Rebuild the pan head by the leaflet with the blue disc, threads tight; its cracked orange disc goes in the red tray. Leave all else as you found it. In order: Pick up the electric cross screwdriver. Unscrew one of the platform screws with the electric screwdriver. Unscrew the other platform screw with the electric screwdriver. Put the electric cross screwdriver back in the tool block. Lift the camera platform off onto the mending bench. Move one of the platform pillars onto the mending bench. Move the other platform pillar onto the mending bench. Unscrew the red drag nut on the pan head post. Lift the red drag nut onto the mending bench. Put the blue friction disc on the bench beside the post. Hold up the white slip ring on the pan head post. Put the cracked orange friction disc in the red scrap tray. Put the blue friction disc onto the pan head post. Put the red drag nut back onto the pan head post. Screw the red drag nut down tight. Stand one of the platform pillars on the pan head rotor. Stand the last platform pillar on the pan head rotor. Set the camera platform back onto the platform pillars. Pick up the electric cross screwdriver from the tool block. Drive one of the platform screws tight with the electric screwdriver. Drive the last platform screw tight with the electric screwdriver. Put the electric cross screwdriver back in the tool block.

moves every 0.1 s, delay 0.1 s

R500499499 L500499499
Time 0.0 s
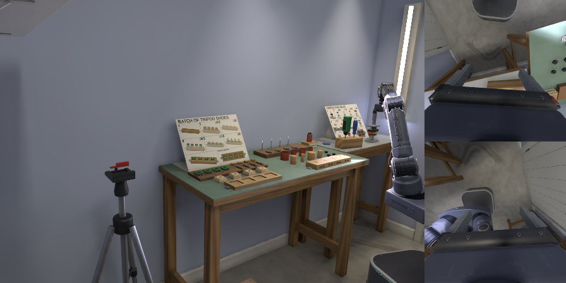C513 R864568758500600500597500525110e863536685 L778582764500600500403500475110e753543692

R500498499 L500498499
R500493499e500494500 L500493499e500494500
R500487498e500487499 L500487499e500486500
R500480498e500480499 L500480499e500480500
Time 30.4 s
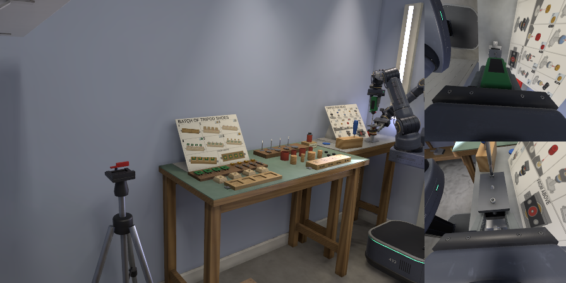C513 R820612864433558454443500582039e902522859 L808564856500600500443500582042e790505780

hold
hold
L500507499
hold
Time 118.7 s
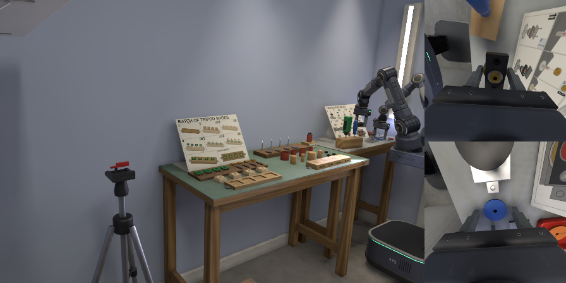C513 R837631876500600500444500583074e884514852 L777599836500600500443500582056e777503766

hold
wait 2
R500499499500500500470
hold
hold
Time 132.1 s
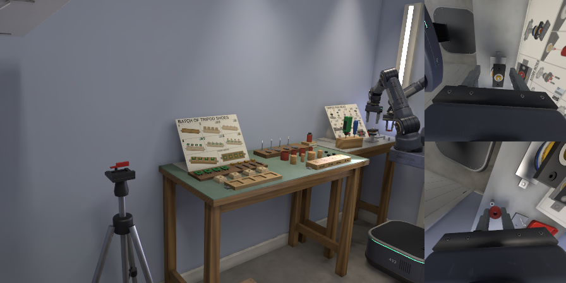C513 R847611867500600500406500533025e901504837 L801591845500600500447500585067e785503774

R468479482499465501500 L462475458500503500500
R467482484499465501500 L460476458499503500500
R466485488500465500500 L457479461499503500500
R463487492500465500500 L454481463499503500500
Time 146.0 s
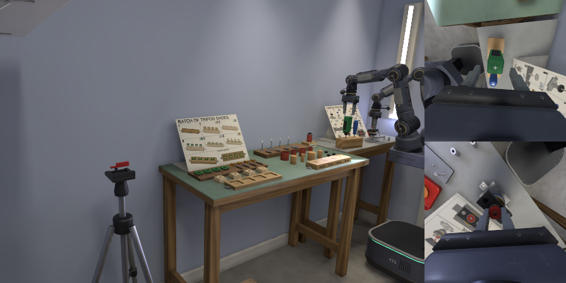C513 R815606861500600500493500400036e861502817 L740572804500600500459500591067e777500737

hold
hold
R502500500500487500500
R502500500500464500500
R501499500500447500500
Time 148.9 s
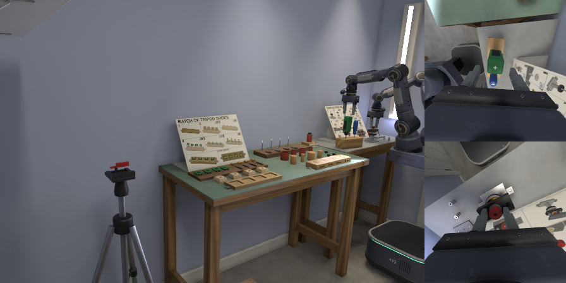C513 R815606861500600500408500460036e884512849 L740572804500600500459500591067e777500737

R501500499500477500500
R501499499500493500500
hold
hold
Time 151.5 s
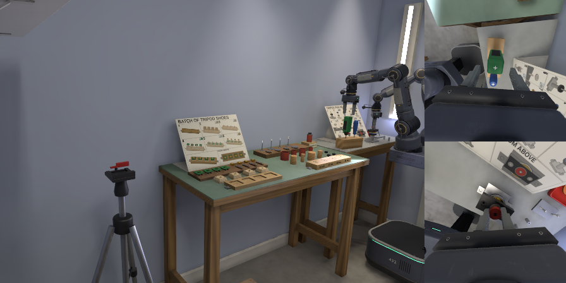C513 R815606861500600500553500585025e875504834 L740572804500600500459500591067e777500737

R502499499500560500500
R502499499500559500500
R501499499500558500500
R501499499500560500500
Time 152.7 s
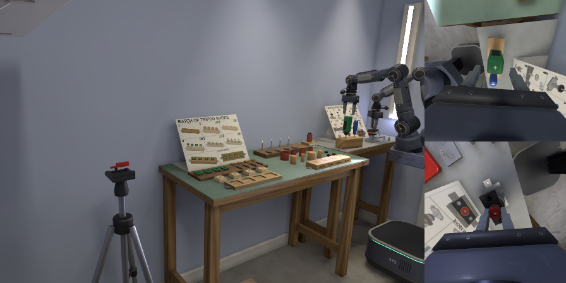C513 R815606861500600500505500400025e862502818 L740572804500600500459500591067e777500737

hold
hold
R501499499500500500511
hold
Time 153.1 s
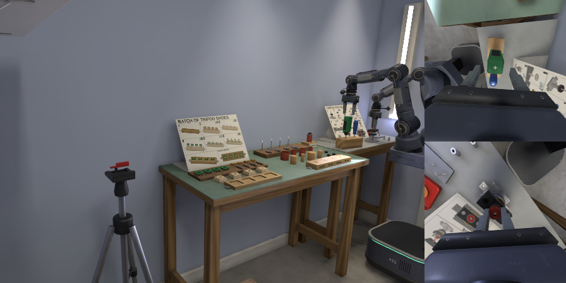C513 R815606861500600500493500400025e861502817 L740572804500600500459500591067e777500737

hold
hold
R501499500500496500500
R501499500500476500500
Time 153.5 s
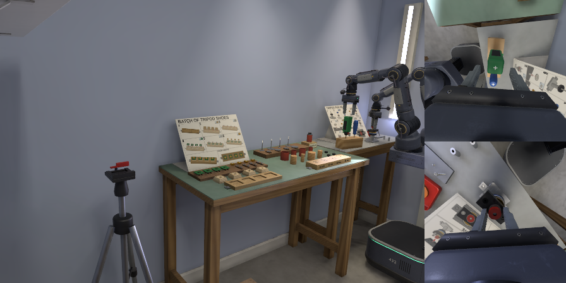C513 R815606861500600500495500400036e862502817 L740572804500600500459500591067e777500737

R501500500500455500500
R502500500500443500500
R502499500500441500500
R501499499500441500500
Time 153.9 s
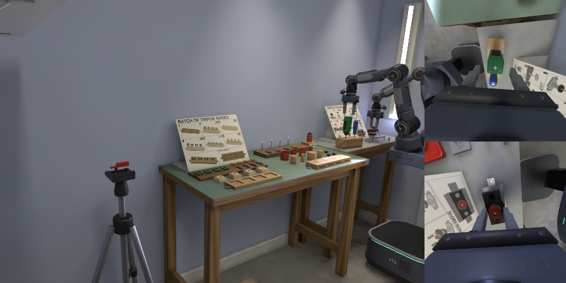C513 R815606861500600500563500422036e866502823 L740572804500600500459500591067e777500737

R501499499500441500500
R501500500499442500500
R501499500499441500500
R501499500500442500500
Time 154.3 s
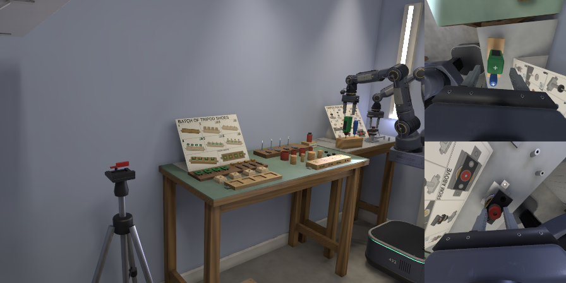C513 R815606861500600500599500485036e870502828 L740572804500600500459500591067e777500737

R501499499500441500500
R501500499500442500500
R501500500500442500500
R501500500500441500500
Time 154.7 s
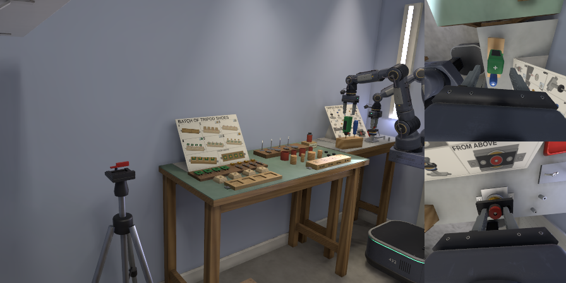C513 R815606861500600500577500563036e873504833 L740572804500600500459500591067e777500737

R501499499500440500500
R501499499500441500500
R501499499500441500500
R501500500500442500500
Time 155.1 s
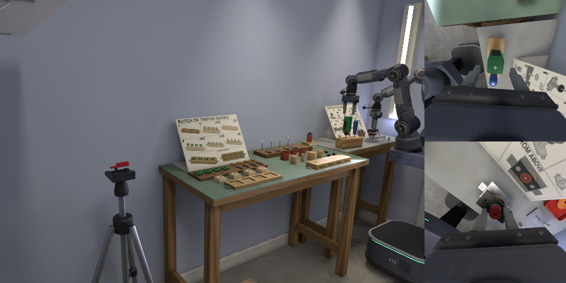C513 R815606861500600500493500600036e878506839 L740572804500600500459500591067e777500737

R501500500500441500500
R501500499500440500500
R501499499500441500500
R501499499500441500500
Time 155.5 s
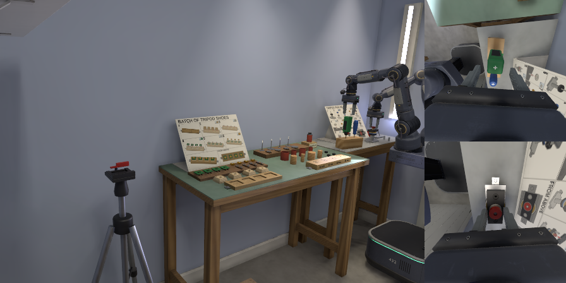C513 R815606861500600500420500560036e881508843 L740572804500600500459500591067e777500737

R500499500500442500500
R500500499500441500500
R501500499500440500500
R501500499500440500500
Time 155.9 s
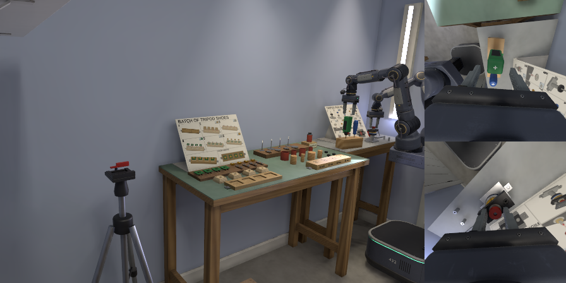C513 R815606861500600500402500481036e883511848 L740572804500600500459500591067e777500737

R501499500500445500500
R501499500500464500500
hold
hold
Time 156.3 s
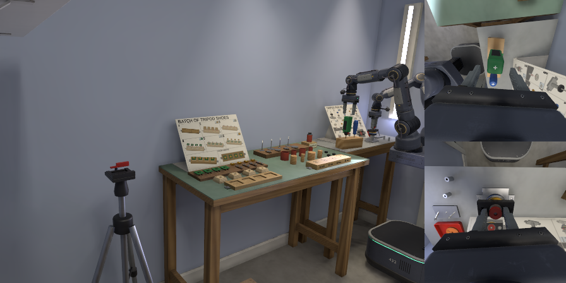C513 R815606861500600500425500434036e885513851 L740572804500600500459500591067e777500737

hold
R500499499500500500480
hold
hold
hold
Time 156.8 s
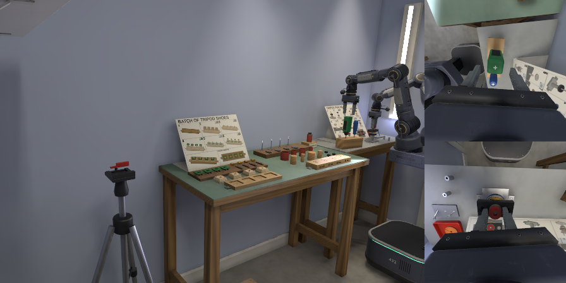C513 R815606861500600500425500434025e885513851 L740572804500600500459500591067e777500737

R501500499
hold
R501500499500513500500
R501500499500535500500
R501500499500552500500
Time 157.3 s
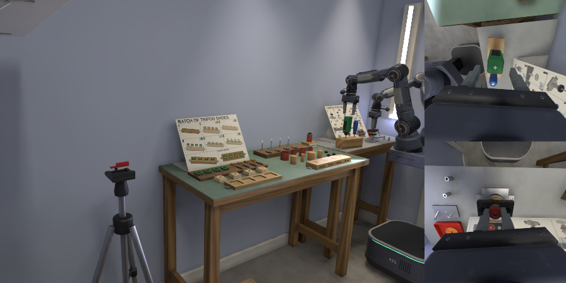C513 R815606861500600500421500439025e885513851 L740572804500600500459500591067e777500737

R501500499500559500500
R501500499500559500500
R501500499500559500500
R501500499500560500500
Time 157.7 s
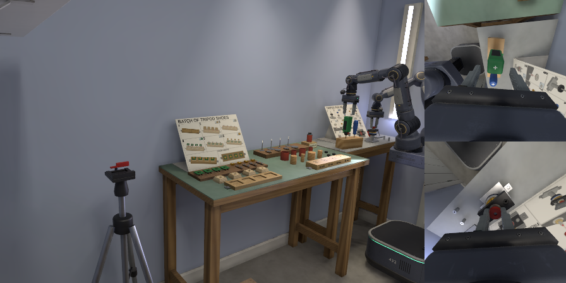C513 R815606861500600500403500523025e882509845 L740572804500600500459500591067e777500737

R501500499500559500500
R501500499500560500500
R501500499500559500500
R501500499500560500500
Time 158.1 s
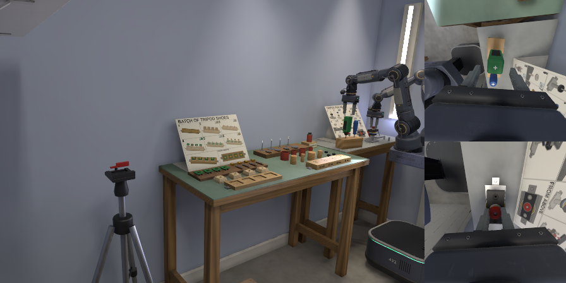C513 R815606861500600500443500582025e880507842 L740572804500600500459500591067e777500737

R501500499500559500500
R501500499500560500500
R501500499500559500500
R501500499500559500500
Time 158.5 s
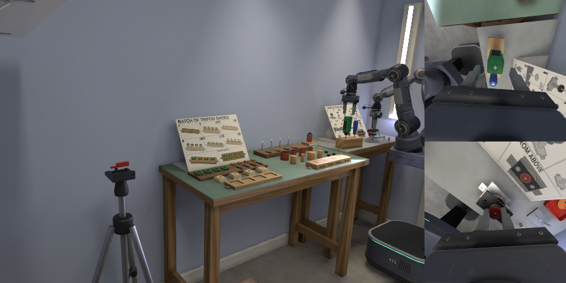C513 R815606861500600500535500594025e876505836 L740572804500600500459500591067e777500737

R501500499500559500500
R501500499500559500500
R501500499500559500500
R501500499500559500500
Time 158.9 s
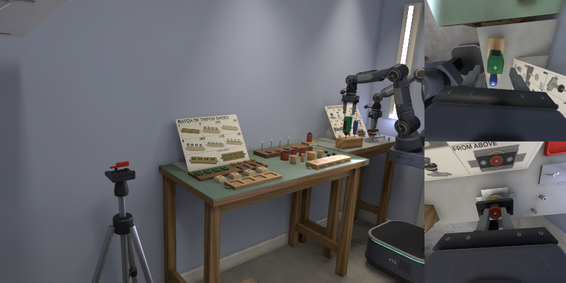C513 R815606861500600500593500536025e872503831 L740572804500600500459500591067e777500737

R501500499500559500500
R501500499500559500500
R501500499500559500500
R501500499500559500500
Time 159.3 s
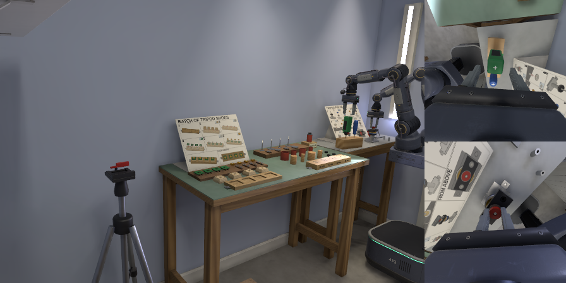C513 R815606861500600500589500454025e868502825 L740572804500600500459500591067e777500737

R501500499500558500500
R501500499500560500500
R501500499500559500500
R501500499500547500500
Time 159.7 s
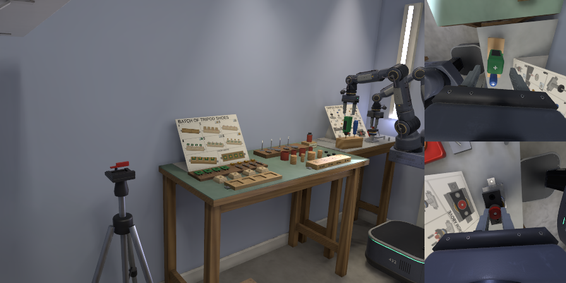C513 R815606861500600500524500403025e863502819 L740572804500600500459500591067e777500737

R501500499500523500500
hold
hold
R501500499500500500511
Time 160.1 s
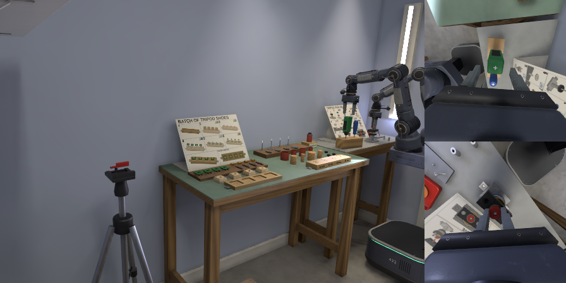C513 R815606861500600500493500400025e861502817 L740572804500600500459500591067e777500737

hold
hold
hold
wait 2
R501499500500496500500
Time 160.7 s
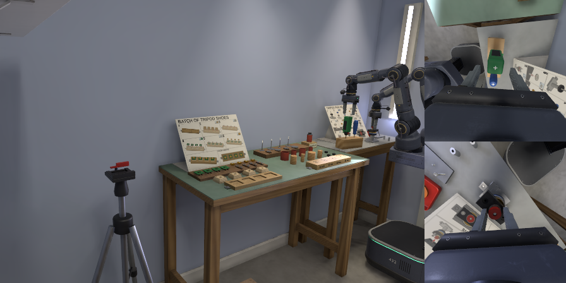C513 R815606861500600500493500400036e861502817 L740572804500600500459500591067e777500737

R501499500500478500500
R501499500500458500500
R502499500500448500500
R502499500500445500500
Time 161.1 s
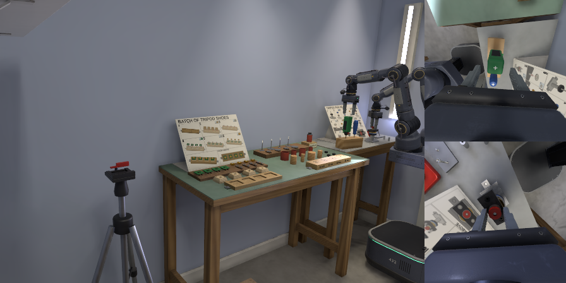C513 R815606861500600500523500403036e863502820 L740572804500600500459500591067e777500737

R501500500500446500500
R501500500500444500500
R501499499499445500500
R501499499499445500500
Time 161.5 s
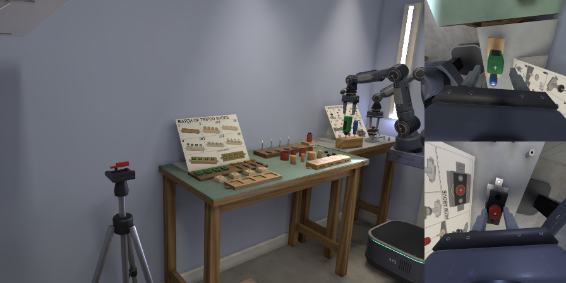C513 R815606861500600500585500447036e868502826 L740572804500600500459500591067e777500737

R501499500500446500500
R501500500500446500500
R501500499500446500500
R501499499500445500500
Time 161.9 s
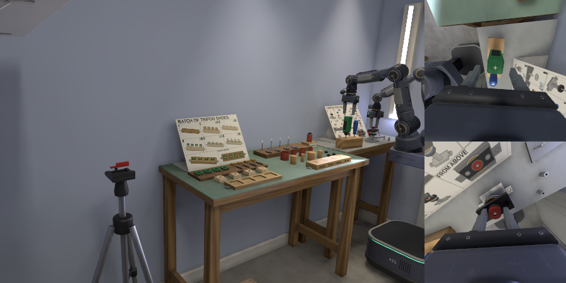C513 R815606861501600500595500532036e873503832 L740572804500600500459500591067e777500737

R501499499500445500500
R501500499500445500500
R501500500500445500500
R501499500500445500500
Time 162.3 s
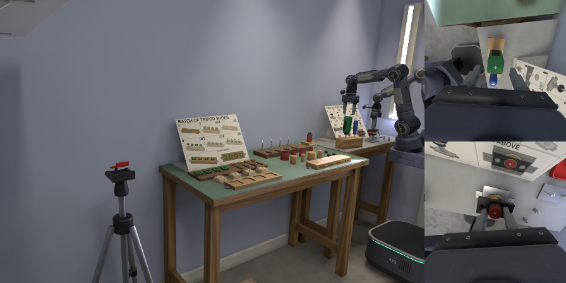C513 R815606861500600500544499590036e876505836 L740572804500600500459500591067e777500737

R501499500499445500500
R501499499499445500500
R500500499500446500500
R500500499500448500500
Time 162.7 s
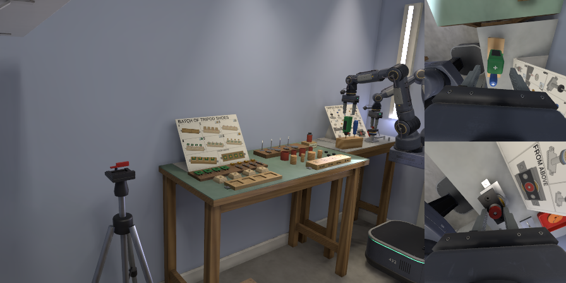C513 R815606861500600500468500595036e879507841 L740572804500600500459500591067e777500737

R501500499500466500500
hold
hold
hold
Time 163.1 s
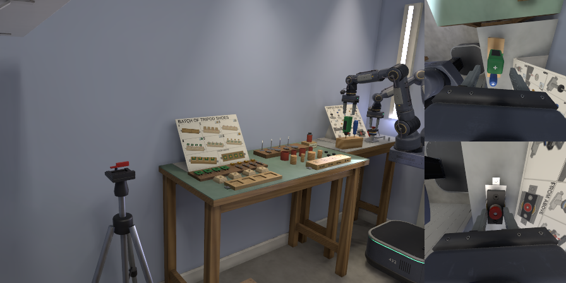C513 R815606861500600500434500575036e880508843 L740572804500600500459500591067e777500737

R501499500500500500480
hold
hold
hold
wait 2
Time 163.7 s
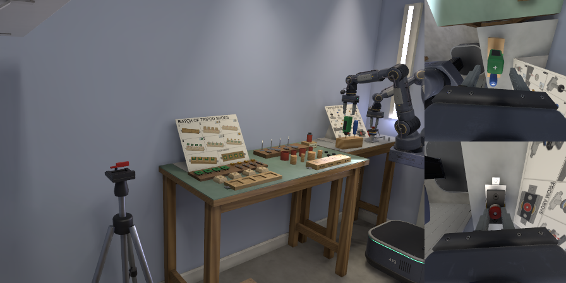C513 R815606861500600500434500575025e880508843 L740572804500600500459500591067e777500737

R501500499500512500500
R501500499500532500500
R501500499500547500500
R501500499500554500500
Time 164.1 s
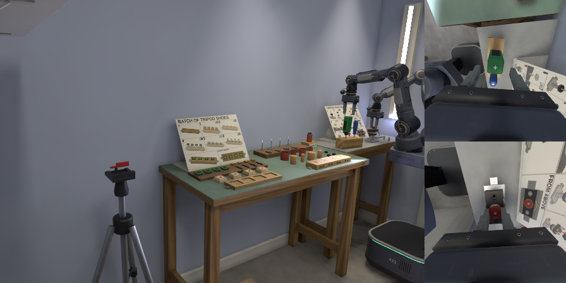C513 R815606861500600500458500591025e879507841 L740572804500600500459500591067e777500737

R501500499500554500500
R501500499501555500500
R501500499501554500500
R501500499500554500500
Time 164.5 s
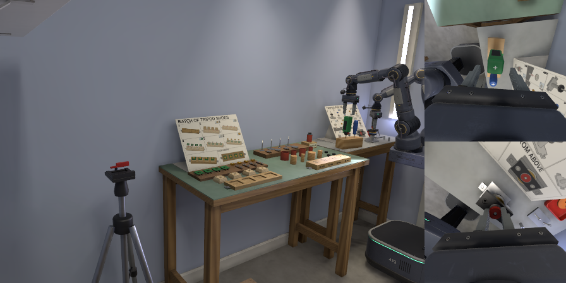C513 R815606861500600500533500594025e876505836 L740572804500600500459500591067e777500737

R501500499500554500500
R501500499500554500500
R501500500500554500500
R501500500500555500500
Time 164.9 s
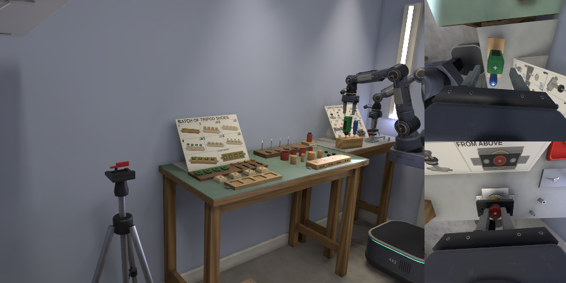C513 R815606861500600500590500544025e873503832 L740572804500600500459500591067e777500737

R501500500500554500500
R501500500500554500500
R501500500500555500500
R501500500500554500500
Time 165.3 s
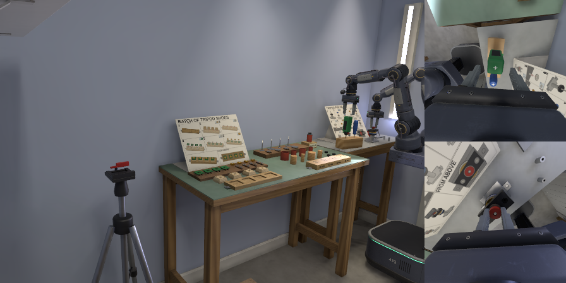C513 R815606861500600500595500470025e869502827 L740572804500600500459500591067e777500737

R502500500500548500500
R502500500500536500500
R502500499500524500500
R502500499500516500500
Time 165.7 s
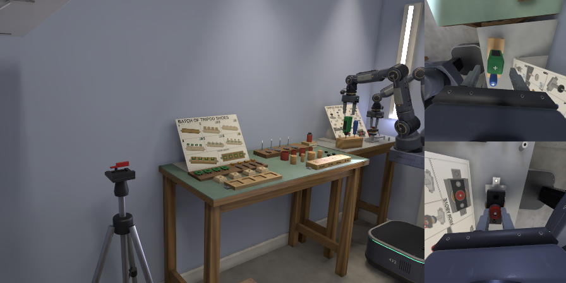C513 R815606861500600500562500422025e866502823 L739572804500600500459500591067e777500737

R501500499500511500500
hold
hold
R501500499500502500510
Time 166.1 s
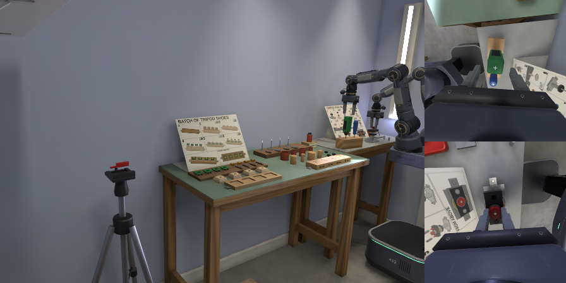C513 R815606861500600500553500415026e866502823 L740572804500600500459500591067e777500737

hold
hold
hold
hold
R501499500
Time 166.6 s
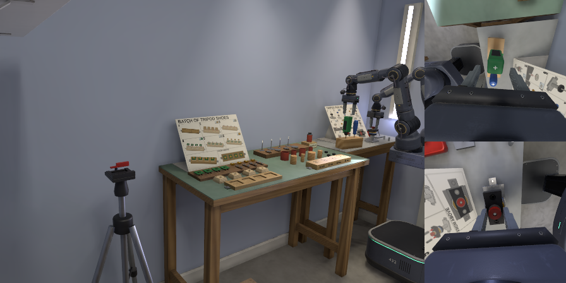C513 R815607861500600500552500415036e866502823 L740572804500600500459500591067e777500737

R501497500
R502489500
R504482501500498500500
R508484504500486500500
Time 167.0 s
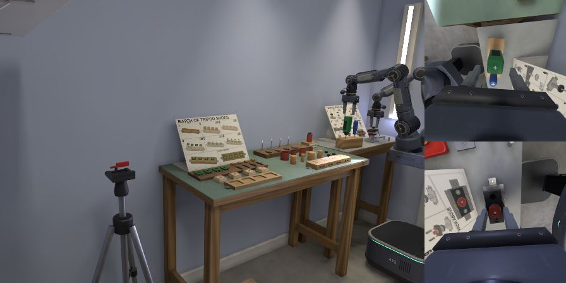C513 R815603861500600500553500415036e868501822 L740572804500600500459500591067e777500737

R513491507500473500500
R520496511500461500500
R524499513500454500500
R526500514500450500500
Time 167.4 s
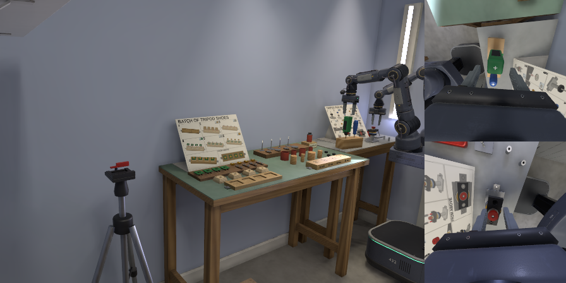C513 R822601865500600500587500451036e876500826 L740572804500600500459500591067e777500737

R526500514500449500500
R525502513500450500500
R525505513500449500500
R524509513500449500500
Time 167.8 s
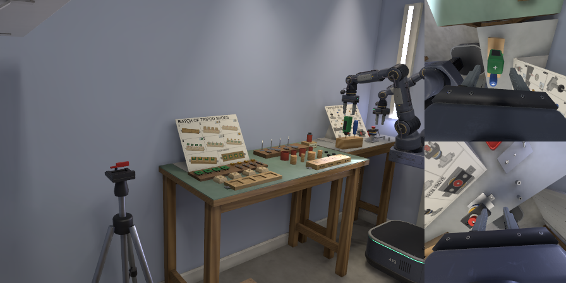C513 R831601870500600500599500511036e883501829 L740572804500600500459500591067e777500737

R524512513500448500500
R520514510500450500500
R517514509501449500500
R515515507501449500500
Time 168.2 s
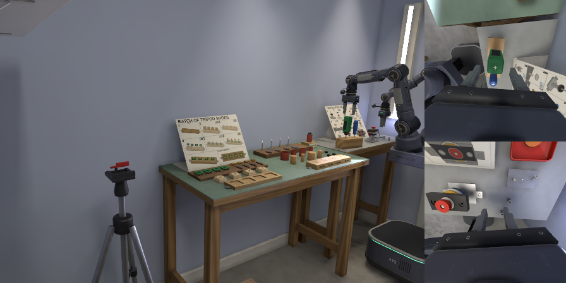C513 R841607876500600500559500581036e889503835 L740572804500600500459500591067e777500737

R514517507500450500500
R514520507500449500500
R514521507500450500500
R513520506501453500500
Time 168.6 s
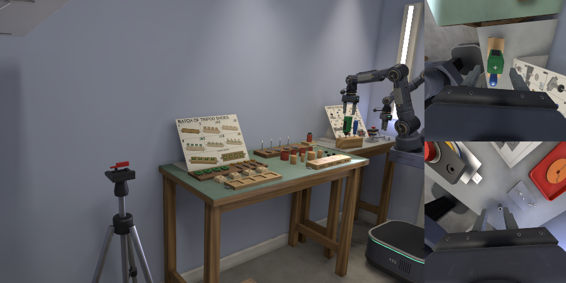C513 R846615879500600500491500600036e892506840 L740572804500600500459500591067e777500737

R511518505501459500500
R508514504500469500500
R505510502500479500500
R503505501500489500500
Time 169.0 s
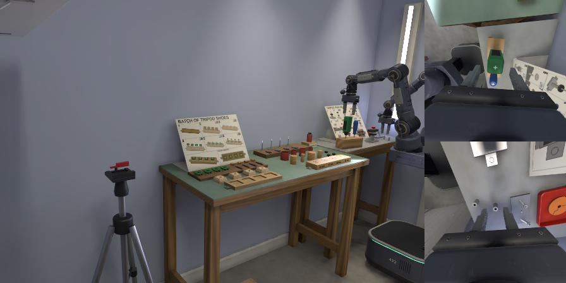C513 R849621881500600500450500586036e893508844 L740572804500600500459500591067e777500737

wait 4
R500499499
hold
hold
hold
R501508499
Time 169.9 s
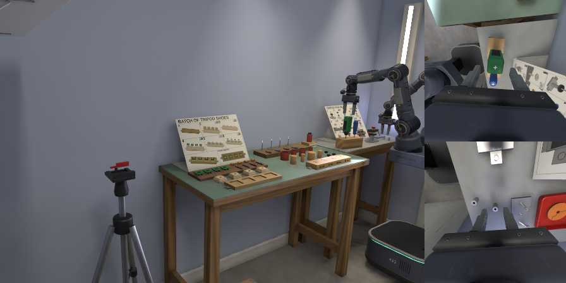C513 R850622881500600500444500583036e893509845 L740572804500600500459500591067e777500737

R501516499
R501518499
R501513499
R501507499
